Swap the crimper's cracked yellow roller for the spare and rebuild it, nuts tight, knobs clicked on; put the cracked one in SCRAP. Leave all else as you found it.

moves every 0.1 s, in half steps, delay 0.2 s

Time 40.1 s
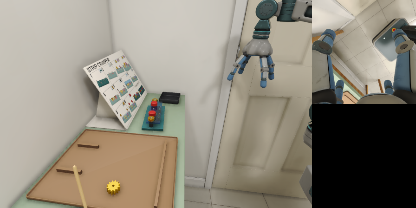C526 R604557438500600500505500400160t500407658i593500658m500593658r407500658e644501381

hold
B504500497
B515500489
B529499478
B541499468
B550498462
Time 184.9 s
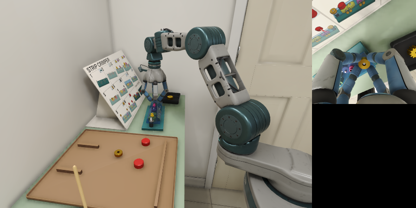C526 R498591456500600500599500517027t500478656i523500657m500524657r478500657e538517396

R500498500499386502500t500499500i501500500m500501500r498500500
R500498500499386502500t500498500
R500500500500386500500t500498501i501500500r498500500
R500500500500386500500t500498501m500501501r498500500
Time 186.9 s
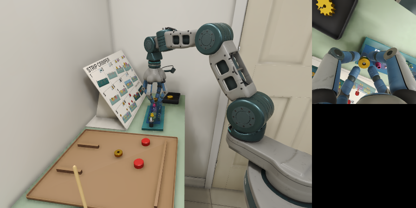C526 R498590456500600500475500403034t500474657i527500658m500527657r473500657e548514405

R500498500499386502500
R500500500500412500500
R501500498500456500500
hold
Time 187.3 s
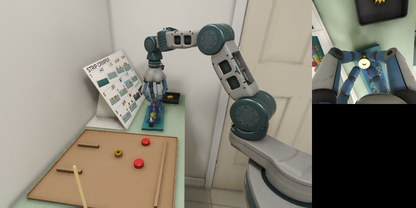C526 R498590456500600500545500411034t500474657i527500658m500527657r473500657e549515406

hold
hold
R500500500500502500500t500504500i494500500m500495500r504500500
R500500500500504500500
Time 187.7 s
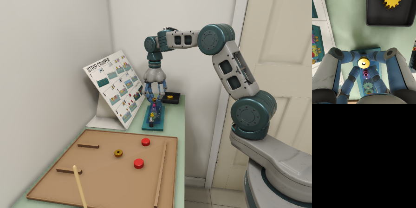C526 R498590455500600500554500416034t500474657i527500658m500527657r473500657e550515406

R499500502500508500500t500504500i494500500m500495500r504500500
R499500502500514500500t500504500m500496500r504500500
R500500500500546500500t500501499i496500498m500497498r502500499
R500500500500580500500t500504498i491500496m500491496r507500497
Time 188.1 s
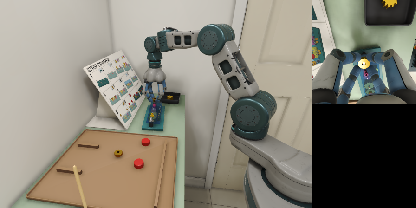C526 R498590456500600500551500414025t500478657i522500658m500522658r477500657e550515407

R500502500500602500500t500507496i486500493m500487493r512500494
R500500500501610498500t500509496i484500492m500485493r514500493
R500500500501614498500t500510495i482500490m500483491r516500492
R500500500500614500500t500511495i481500490m500481491r517500492
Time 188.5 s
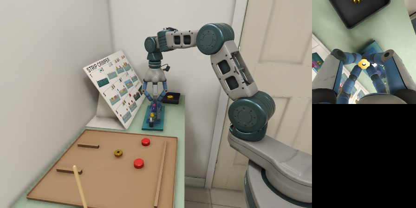C526 R498590456500600500493500400022t500479656i520500657m500521657r479500656e549514406

R500500500500614500500i480500489m500481490r518500491
R500500500500614500500t500511495
R500500500500614500500
R499500502500614500500
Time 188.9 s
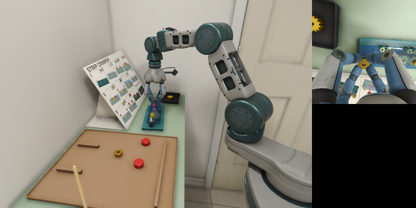C526 R498591456500600500415500447021t500480656i520500657m500520657r480500656e546514403

R499500502501614498500
R499500502501614498500
R500500500500614500500e497502498
R500500500500614500500
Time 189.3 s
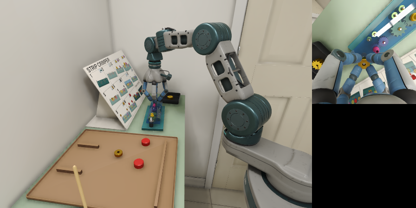C526 R498591455500600500401500517021t500480656i520500657m500520656r480500656e544514401

R499500502500614500500
R500500500500614500500
R502500501500614500500
R502500501500614500500
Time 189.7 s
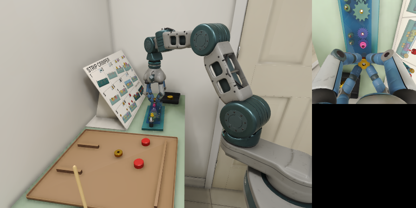C526 R498591455500600500456500590021t500480656i520500657m500520656r480500656e543515400

R502500501500614500500
R500500500500614500500
R500500500500614500500
R500500500500614500500
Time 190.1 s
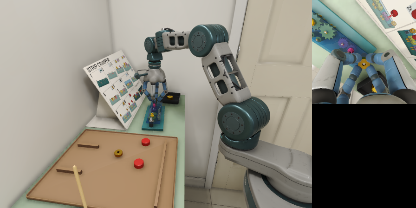C526 R498591456500600500527500596021t500480656i520500657m500520656r480500656e541515399

R500500500501614498500
R500500500501614498500
R500500500500614500500
R500500500500606500500t500508496i485500492m500486493r513500493
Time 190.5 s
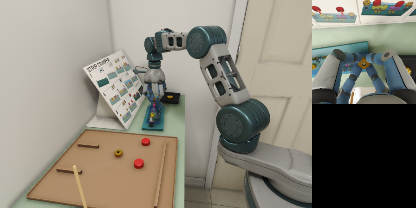C526 R498591456500600500594500534021t500480656i519500657m500520656r480500656e539517397

R500500500500564500500t500503499i495500498m500495498r505500498
R498500499502514501500t500499500i501500500m500501500r499500500
R500500500502456501500t500497500i503500500m500503500r497500500
R500500500500414500500t500497500i503500500m500503500r497500500
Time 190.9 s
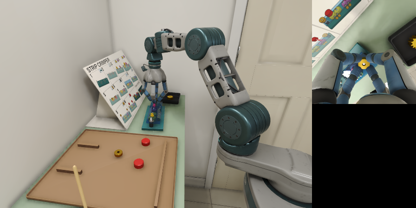C526 R498591456500600500599500486022t500479656i520500657m500521657r479500656e538517397

R500500500500392500500
R501498498500386500500i503500500m500502500r499500500
R501498498500386500500t500499500i503500500m500502500r499500500
R500500500500386500500t500498500
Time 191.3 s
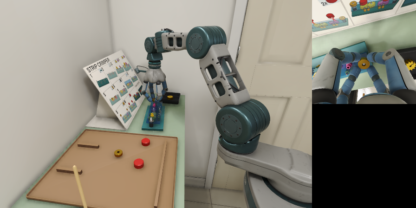C526 R498591456500600500583500556029t500476656i524500657m500524657r476500656e539516397

R500500500500386500500t500498501i502500500m500502500r498500501
R502498501500388500500t500498501
R501498503500388500500
R499500502500386500500
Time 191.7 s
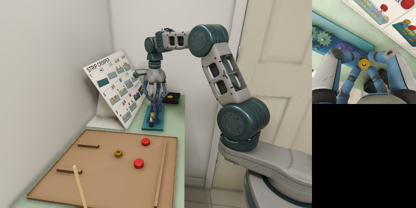C526 R498591456500600500515500599033t500474657i526500657m500526657r474500657e541515398

R500500500498386499500
R501500498498386499500r499500500
R500500500500386500500
R500500500500386500500
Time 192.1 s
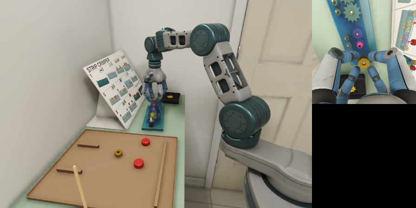C526 R498590456500600500445500583034t500474657i526500657m500527657r474500657e542515400

R500500500500386500500
R500500500500386500500
R500500500500388500500
R500500500500388500500
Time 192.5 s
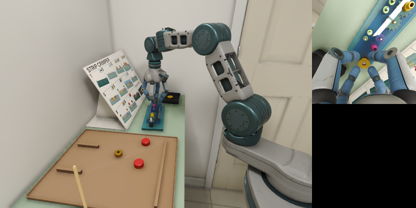C526 R498591456500600500400500504034t500474657i526500657m500527657r473500657e545514402

R500500500500386500500
R500498500500386500500
R500498500500386500500
R500500500500386500500
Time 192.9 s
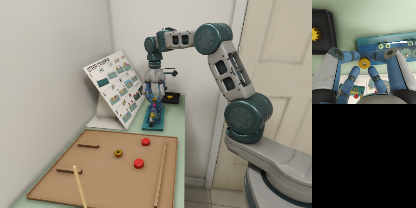C526 R498590456500600500430500428034t500474657i526500657m500527657r473500657e547514404

R500500500500386500500
R498500499500386500500
R500500500500388500500
R500500500500394500500
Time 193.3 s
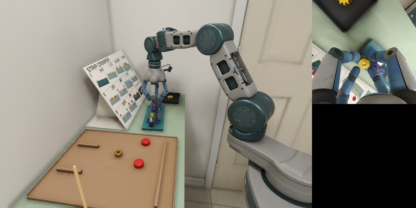C526 R498590456500600500496500400034t500474657i526500657m500527657r473500657e548515405

R500500500499432502500
hold
hold
hold
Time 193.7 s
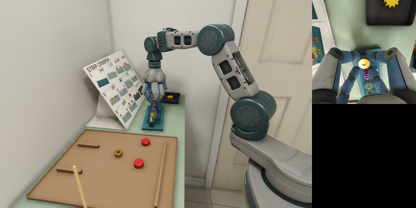C526 R498591456500600500554500416034t500474657i526500657m500527657r473500657e550515406

Rt500505500i496500500m500496500r505500500
R500500500500504500500
R500500500500508500500t500505500i496500500
R500500500500514500500t500503500i496500500m500496500r504500500
R500500500500546500500t500501500i499500500m500499500r501500500
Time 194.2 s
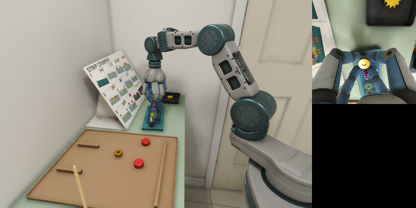C526 R498591456500600500553500415028t500477657i524500657m500524657r476500657e550515407

R500500500501580498500t500504498i494500497m500494497r507500497
R500500500501602498500t500509496i487500494m500487494r514500493
R500502500500610500500t500514493i480500490m500480490r521500489
R501500498500614500500i481500490
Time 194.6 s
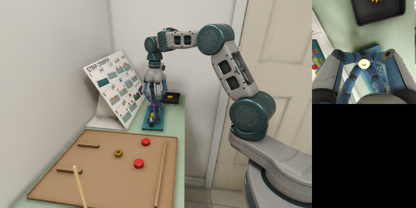C526 R498591456500600500514500401024t500479657i522500657m500522657r478500657e548515405

R501500498500614500500m500481490
R500500500500614500500t500512494
R500500500500614500500e495500497
R498500499500614500500
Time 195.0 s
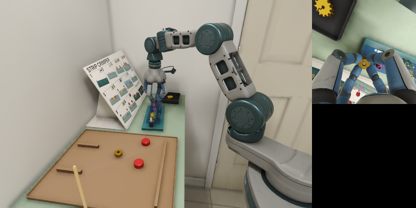C526 R498591456500600500444500417022t500481657i520500656m500521656r480500657e547514404

R498500499500614500500
R498500499500614500500
R498500499500614500500
R498500499500614500500
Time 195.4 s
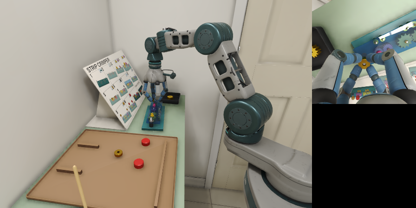C526 R498591456500600500401500486022t500481657i520500656m500521656r480500657e546514402

R497500501500614500500
R497500501500612500500
R499500502500612500500
R499500502500614500500
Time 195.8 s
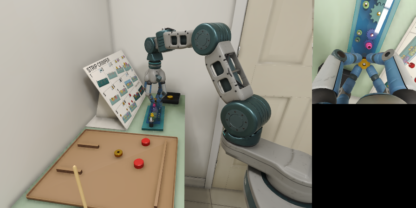C526 R498591455500600500430500572022t500480657i520500656m500521656r480500657e543514400

R499500502500614500500
R499500502500614500500
R499500502502614501500
R501500503502614501500
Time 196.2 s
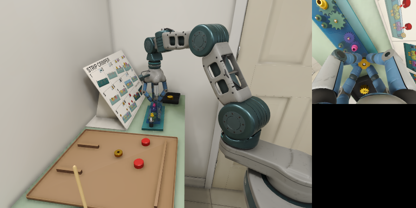C526 R498591455500600500506500600021t500480657i520500656m500521656r480500657e541515399

R501500503500614500500
R502500501500614500500
R502500501500614500500
R502500501500614500500
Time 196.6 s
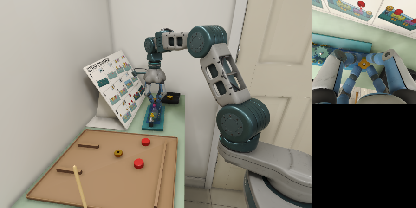C526 R498591455500600500571500570021t500480657i520500656m500521656r480500657e540516398

R502500501500606500500t500509496i487500494m500486494r515500493
R500500500501566498500t500503499i495500498m500495498r505500498
R500500500501516498500t500499500i501500500m500501500r499500500
R500500500500458500500t500497500i503500500m500503500r497500500
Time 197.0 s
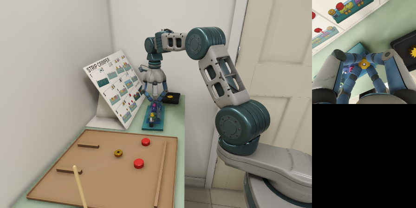C526 R498591456500600500599500490022t500480657i520500656m500521656r479500657e538517396

R502500501500414500500t500497500i503500500m500503500r497500500
R500500500500392500500
R498500499500386500500m500500499
R499500497500384500500t500498500i501500500m500500499r499500500
